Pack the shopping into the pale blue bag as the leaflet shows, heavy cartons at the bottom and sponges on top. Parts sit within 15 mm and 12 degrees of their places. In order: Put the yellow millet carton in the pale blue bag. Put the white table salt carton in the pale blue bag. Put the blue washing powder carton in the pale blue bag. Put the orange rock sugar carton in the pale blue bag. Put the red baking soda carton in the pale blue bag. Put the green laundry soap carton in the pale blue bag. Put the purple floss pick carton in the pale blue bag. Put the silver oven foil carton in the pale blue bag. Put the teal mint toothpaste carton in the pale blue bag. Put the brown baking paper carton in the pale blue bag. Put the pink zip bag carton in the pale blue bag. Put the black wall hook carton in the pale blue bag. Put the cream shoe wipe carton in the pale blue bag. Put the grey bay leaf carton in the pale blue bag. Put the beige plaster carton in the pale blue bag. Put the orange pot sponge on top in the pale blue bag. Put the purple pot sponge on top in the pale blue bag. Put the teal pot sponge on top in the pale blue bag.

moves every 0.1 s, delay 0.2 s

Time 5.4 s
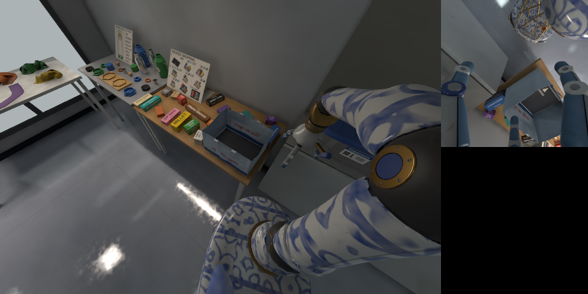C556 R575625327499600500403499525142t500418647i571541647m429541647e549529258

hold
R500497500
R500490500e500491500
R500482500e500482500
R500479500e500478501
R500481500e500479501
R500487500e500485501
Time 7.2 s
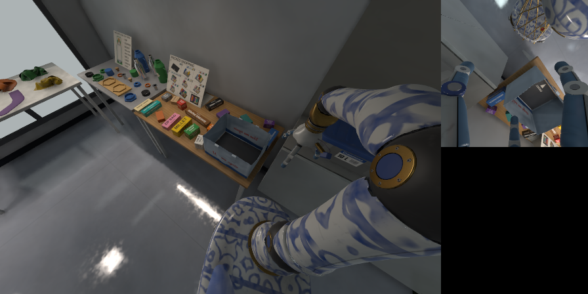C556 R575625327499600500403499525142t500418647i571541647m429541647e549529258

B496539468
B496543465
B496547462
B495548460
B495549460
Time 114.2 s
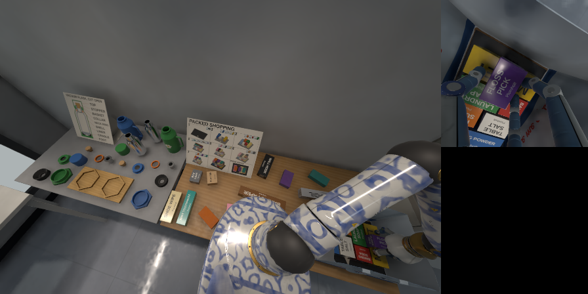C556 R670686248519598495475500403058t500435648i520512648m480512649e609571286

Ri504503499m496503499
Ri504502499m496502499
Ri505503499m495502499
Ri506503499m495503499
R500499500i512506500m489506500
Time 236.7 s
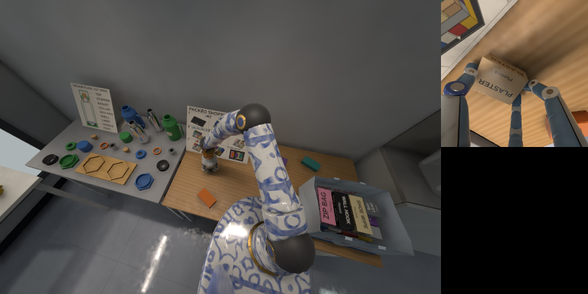C556 R485704348500600499511499401060t500426649i515514649m486514649e524575321

R500494499
R500485499499501500500
R502472500500502500500
R506464500500504500500
R513466498500511500500
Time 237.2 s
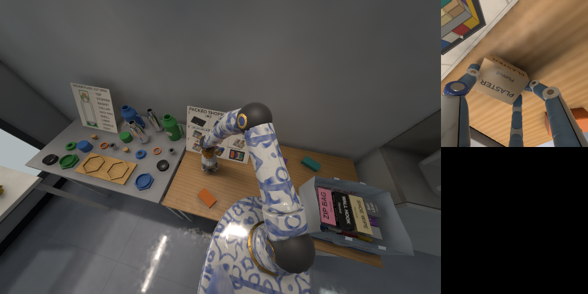C556 R485700347500600499510499401061t500428650i515515649m485515649e526571319

R522474498499519500500
R529482497499526500500
R534487496499530500500
R536488495499532500500
R536489495499532499500
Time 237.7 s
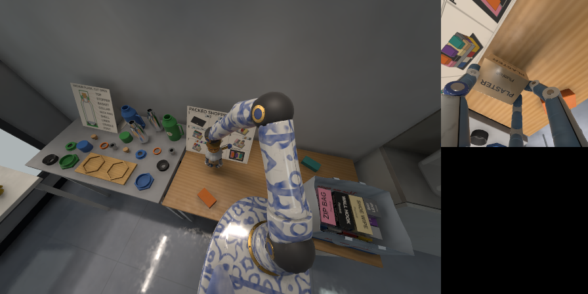C556 R495685346499600499478499402061t500428650i515515649m485515649e534558312

R536489494500533499500e507483485
R535489493500532499500e507484484
R535489493500532500500e509486485
R535490493499532500500
R534490492499532499500
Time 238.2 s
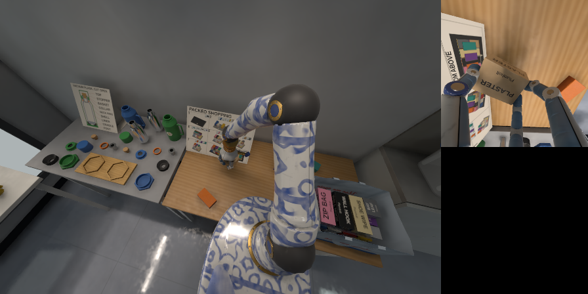C556 R514680344499600500427499432061t500428650i515515649m485515649e540549304

R534489492499532499500
R534489492500532499500
R534490491500532499500
R533490490499532500500
R534489490499532500500
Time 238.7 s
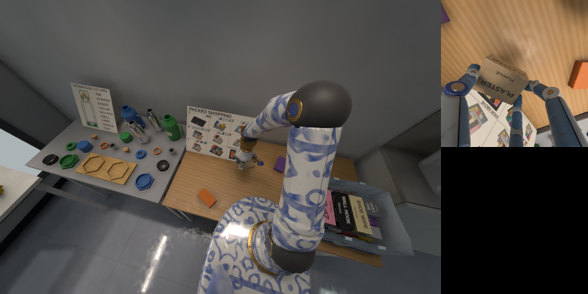C556 R533674340499600500401499486061t500428650i515515649m485515649e545543296

R533489490500531499500
R533489489500531499500
R532489489499532499500
R533490488499533500500
R532490488500532500500
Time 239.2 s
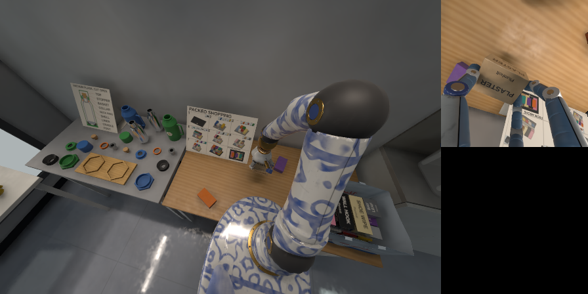C556 R551668334499600500410499544061t500428650i515515649m485515649e550538288

R532489487500532499500
R532489487500532499500
R532490487499532499500
R532490486499531499500
R531490486500532499500
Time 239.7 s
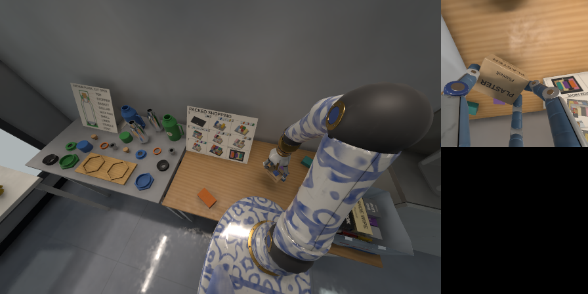C556 R568663328499600501451499587061t500428650i515515649m485515649e553535281

R531489485500532500500
R530489485500532500500
R530489485500532499500
R530490484499532499500
R530490483499532499500
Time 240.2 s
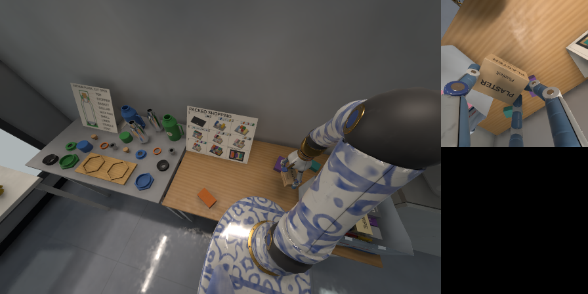C556 R586657319499600501515499599061t500428650i515515649m485515649e555533275

R530490483500532499500
R529491483500532499500
R529492482500532500500
R529495482499531500500
R529497482499531499500
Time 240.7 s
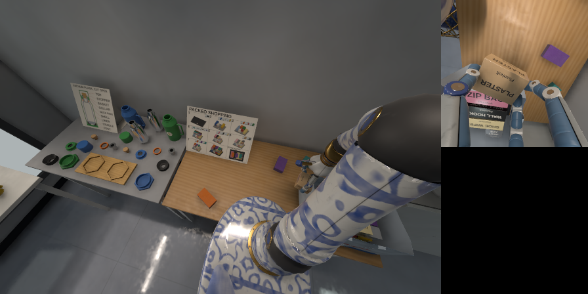C556 R601652311500600501564499577061t500428650i515515649m485515649e557533272

R529499481500532499500
R528500480500532499500e507504509
R528500480500532499500
R527500480500532499500
R528501479500532499500
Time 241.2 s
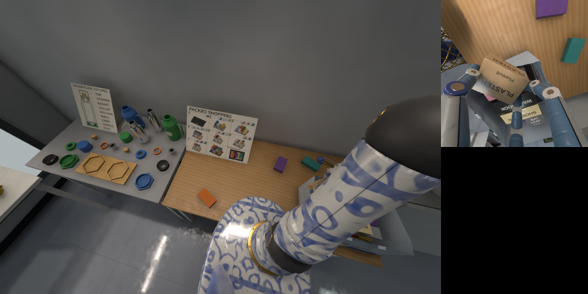C556 R618651300500600500598500521061t500428650i515515649m485515649e562535276

R527502478500532500500
R527503479500532500500
R527505478499532499500
R527506477499532499500
R527506477500532499500
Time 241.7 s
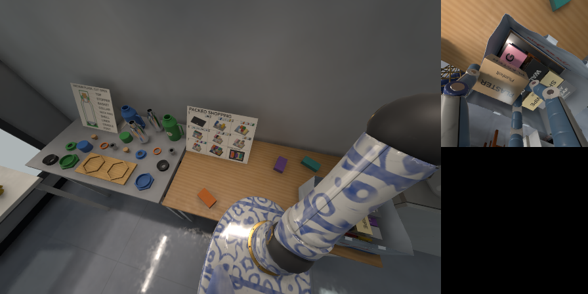C556 R631652290500600500595500468061t500428650i515515649m485515649e570539282

R526506477500531499500
R525506476500532499500
R525506476500532499500
R525506475500532499500
R526506475500532499500
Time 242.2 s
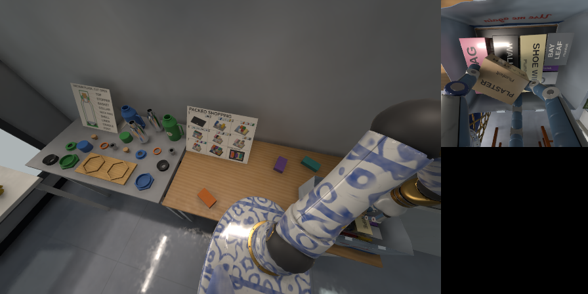C556 R647656277500600500555500416061t500428650i515515649m485515649e581547287

R525506475500531500500
R524506474500531500500
R523507475499530499500
R519507479499525499500
R514508485500519499500
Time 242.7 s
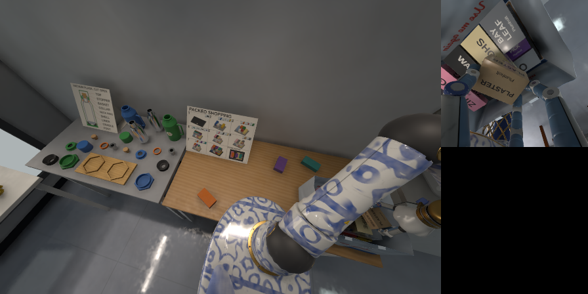C556 R659659264499600500505500400061t500428650i515515649m485515649e595557289

R508506490500511499500
R505504494500506499500
R503502497500504499500
hold
R500500499
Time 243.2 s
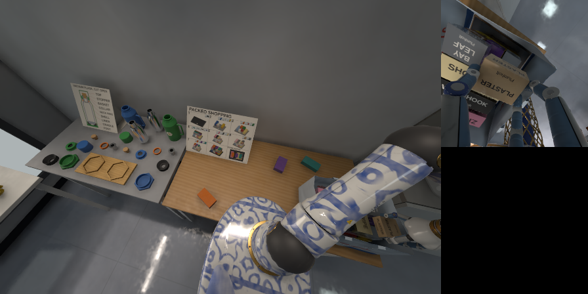C556 R665663258500600499478499403061t500428650i515515649m485515649e600562288

hold
hold
R501502501499500501500
R502504501499501502500
R502506501499501502500
R501509500e505510504
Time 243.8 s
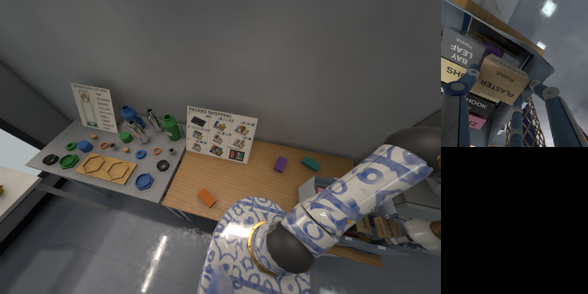C556 R666663258499600498477498403061t500428650i515515649m485515649e601563289

R500515498
R499521496
R499520496
R499517498
R500511500500500500500
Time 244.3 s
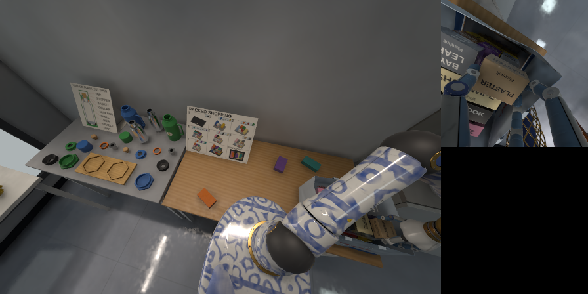C556 R666671257498600498476497403061t500428650i515515649m485515649e604568289

R500507500
hold
hold
hold
Rt500501500i506503500m494503500
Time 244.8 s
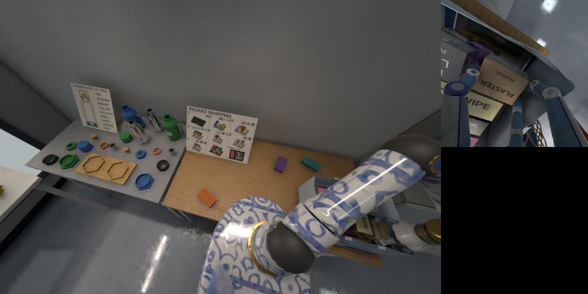C556 R666675257498600498476497403061t500428650i515515649m485515649e606570289

Rt500501500m495503500
Rt500501500i505502499m495502499
Rt500501500i507502500m494501499
Ri508502501m493500500
Ri510503501m491501501
Ri512504502m488503502
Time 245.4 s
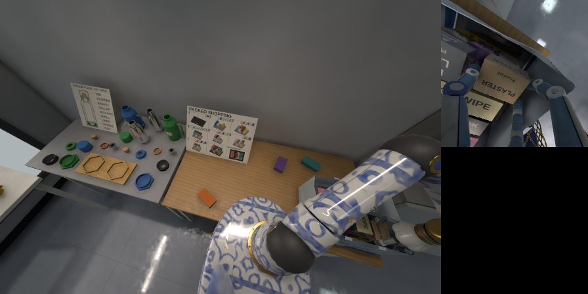C556 R666675257498600498476497403070t500427649i521519649m480519648e606570289

Ri509505501m489505502
Ri508506500m491507501
Ri506506499m494507500
hold
Rm499502499
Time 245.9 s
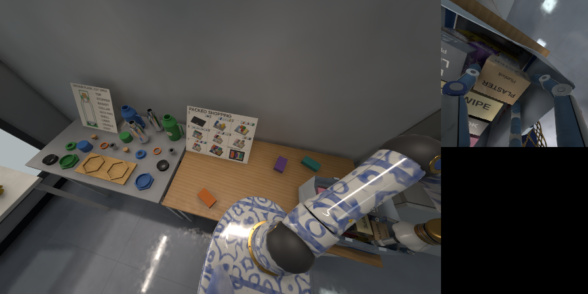C556 R666675257498600498476497403089t500428649i535526650m466525651e606570289

hold
R499500500502500500500
R498499499508501498500
R498498498513501496500
R497497497515502495500i502498499m498499499
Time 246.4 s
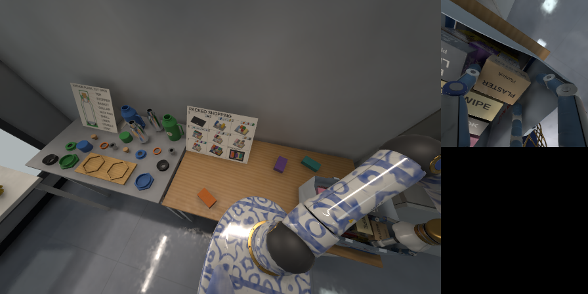C556 R665675257498600500476500403094t500428649i538529650m464527650e606568287

R497498495514502495500i504497498m496498498
R497500491510501497500i505497498m495497498
R497501489505500499500i503498498m497498498
R499501493m499498499
hold
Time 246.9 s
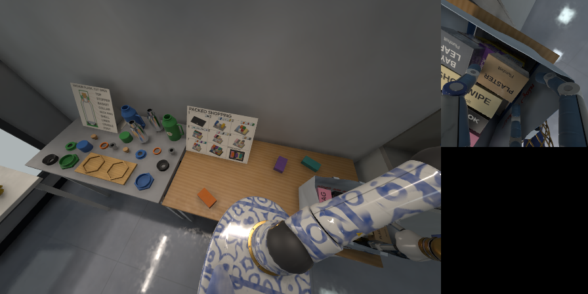C556 R664675255505597522475522406096t500428649i541525648m460525648e608563275

hold
hold
Ri492495500m508495500
Ri493496501m506496501
Ri494496501m506496501
Ri494496500m506496500
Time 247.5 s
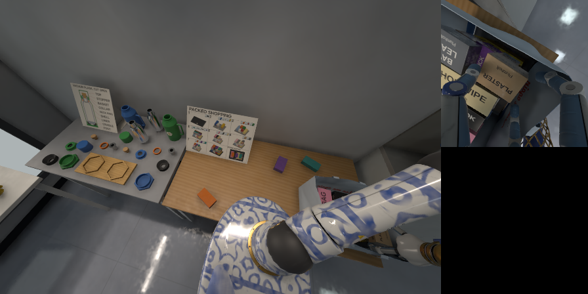C556 R664675253505597522475523406091t500428649i539523647m463522647e608563274

Ri493496500m507496500
Ri493496500m507496500
Ri493496500m507496500
Ri493496499m507496499
Ri493496499m507496499
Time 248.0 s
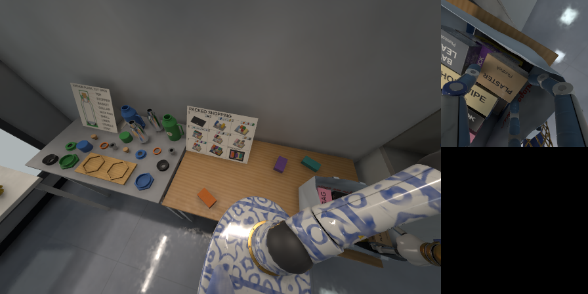C556 R664675253505597522475523406076t500428649i529517648m472516648e608563274

Ri492496499
Ri493495498m504498499
Ri493495499m505497499
Ri493495498m506496498
R500500502i494495499m504497499
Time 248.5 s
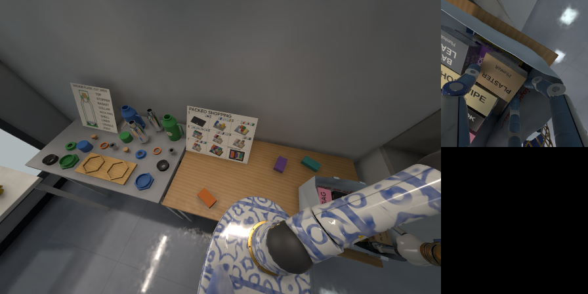C556 R664675253505597522475523406064t500428649i520512647m479512647e608563274

R501500505i497496499m500499500
R502500509
R503500511i506503501m497502501
R503500510
R502500507i505504500m496502501
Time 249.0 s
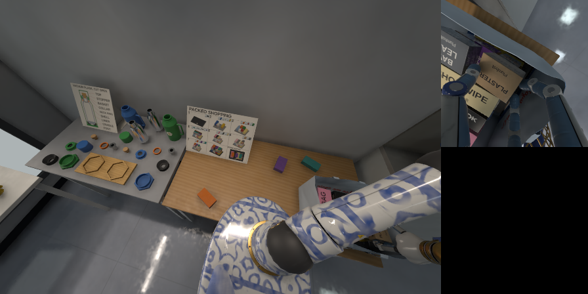C556 R665675256505597522475523406058t500428649i516509646m483510646e608563276

Ri503502500m494501501
Ri500501500m494499501
Ri499499500m495497500
Rm498495500
Rm501494499
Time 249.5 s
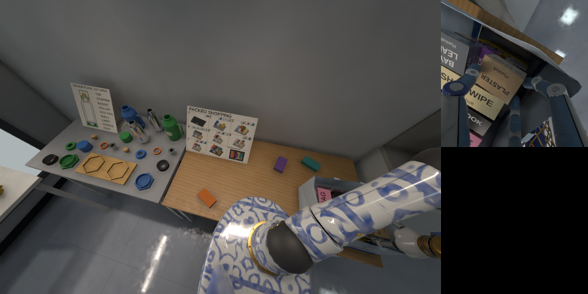C556 R666675258505597522475523406066t500428649i521513647m478513647e608563277

R500500501m505494498
R501500502m508496498
R501500504m509498498
R501500504m508501499
R501500503m504503500
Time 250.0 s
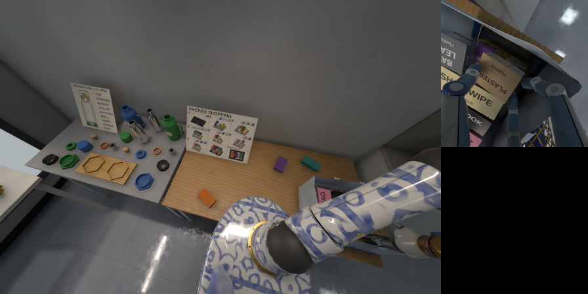C556 R666675259505597522475523406061t500428649i520511646m482509646e608563277

Rm497505501
R500500501m492504502
Rm491502502
Rm495499501
Rm499498500
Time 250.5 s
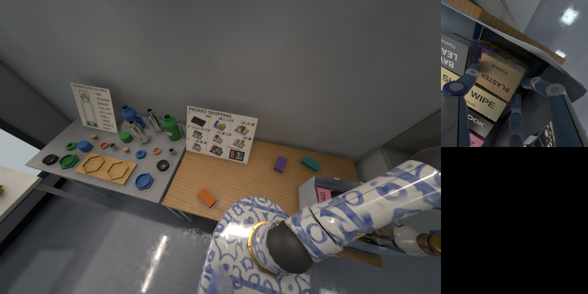C556 R666675260505597522475523406063t500428649i520511646m481514647e608563277

R500499498500499500500m501496499
R501498496499498500500m502495499
R501493496495498501500m502497499
R500488499491499502500m501500500
R500485503486499503500
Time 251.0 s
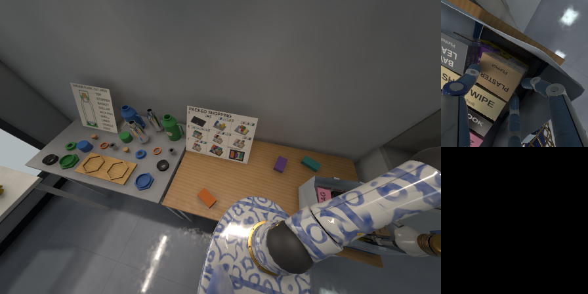C556 R666674258504598520477520405062t500428649i520511646m481510646e607563278

R501484505483500504500m499502500
R502486507483500505500
R502488508485500504500
R502493505490500502500
R501497502
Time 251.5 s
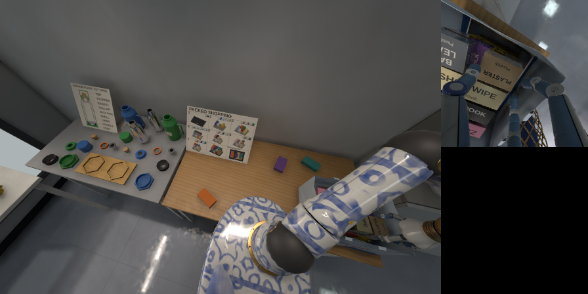C556 R666667260498600496477495403062t500428649i520511646m480511646e601566292

hold
R500500500
hold
hold
R497498510497500501500
R493496521493500502500
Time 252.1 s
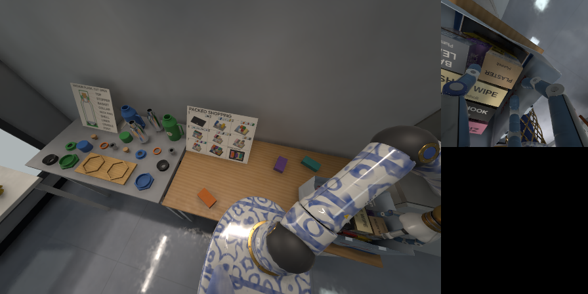C556 R667666261497599490477489403063t500428649i520511646m480512646e601567293

R490494533490500502500
R488493539488500503500
R487493540487500503500
R488494538488500503500
R491495529491500503500
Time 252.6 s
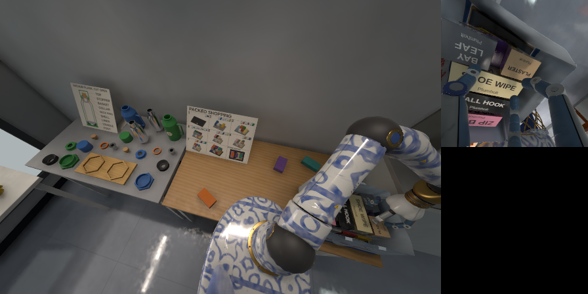C556 R661663277493596472478471407063t500428649i520511646m480512646e591572307

R494497519494500502500
R497499509
hold
hold
hold
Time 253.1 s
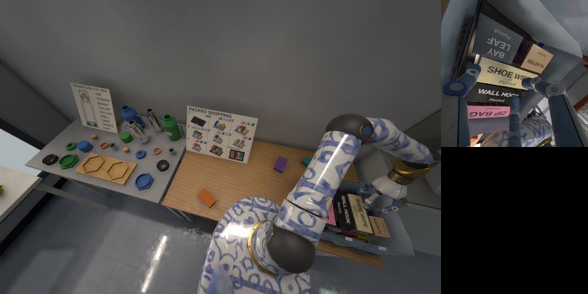C556 R658661286491592463479462410063t500428649i520511646m480512646e587576313

Rt500490498i511506501m489507501
R500499500i517510504m483510504
Rt500490497i517510503m482510503
Rt500494498i518510502m482510502
Ri518511500m482510500
Ri518511499m482510499
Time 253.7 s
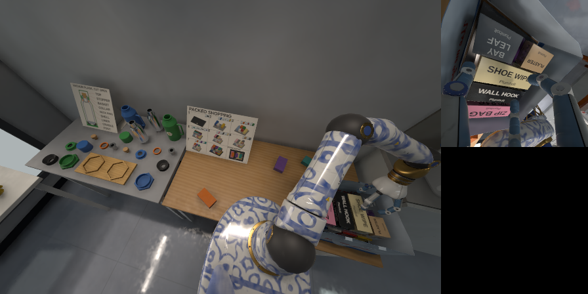C556 R658661286491592463479462410094t500418647i535520650m464521650e587576312

Ri518511498m482510498
Ri518510496m482510496
Ri518510495m482511495
Rt500501500i518510493m482510493
Rt500502500i515508494m486509494
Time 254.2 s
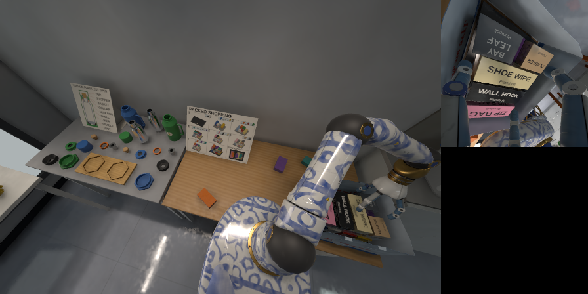C556 R658661286491592463479462410135t500415646i561535648m438535648e587576312

Rt500503500i511506495m489507494
R500502500i508505496m492505496
R501509503i506504497m493504497
R501518505i505503497e504513505
R501526505i505503497m495503497e505517506
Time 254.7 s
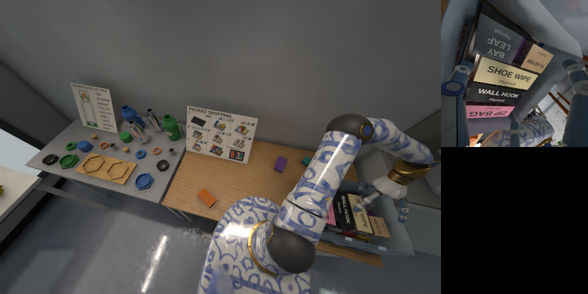C556 R658663286491592463479462410142t500418646i581547640m418548639e587577313

R500529503i504502497e506519506
R500525501499500500500i503502498e505516504
R500520500e505512502
R499512498500500500500e503506501
R499506496
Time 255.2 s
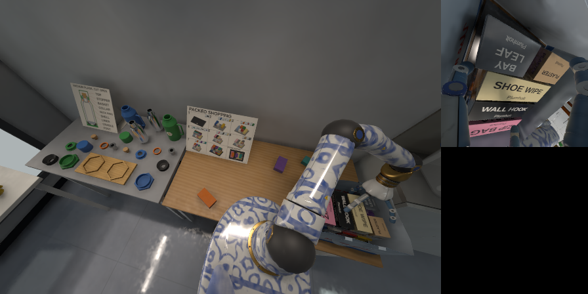C556 R658676287490592462479460411142t500418646i586550636m414550637e590586315

R499501495500500500500
R498499494499500500500
R498498493
R498499494499500501500t500502501
R499499494
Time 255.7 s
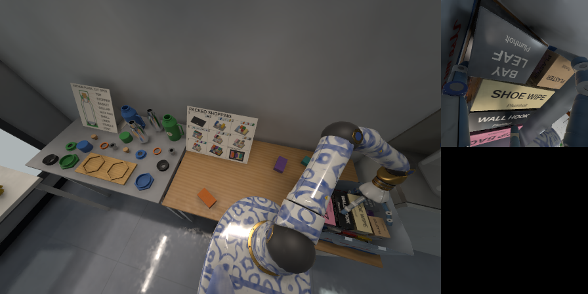C556 R657677285490592461479460411142t500416646i587550636m413550636e590586315

R499499496498500500500
R499499497
R499500498
hold
hold
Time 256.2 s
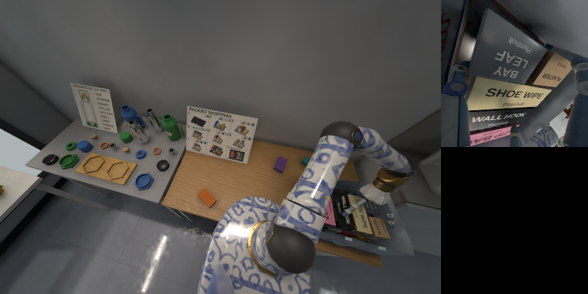C556 R657677283490591459479458412142t500417646i587550636m413550636e590586315

hold
R499499499499500501500
R499499498498500501500
R499499498
R499498498498500500500
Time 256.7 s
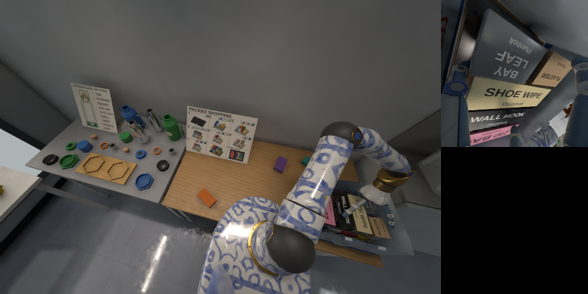C556 R657677282489590458479457412142t500417646i587550636m413550636e590587316

R500498499498500500500
R500499499498500501500
hold
hold
hold
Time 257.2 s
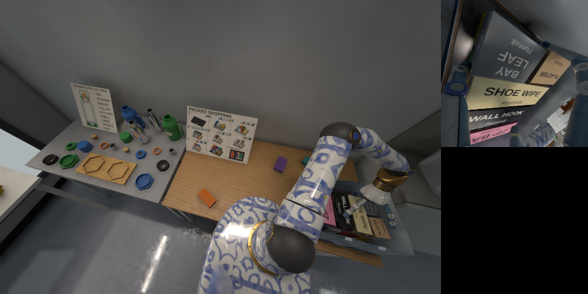C556 R657676282488589456479454414142t500417646i587550636m413550636e590588316

R500497503
R501493505501500500500
R501484504504500499500
R501475501507500498500
R499468498511500497500
R497466496514500497500
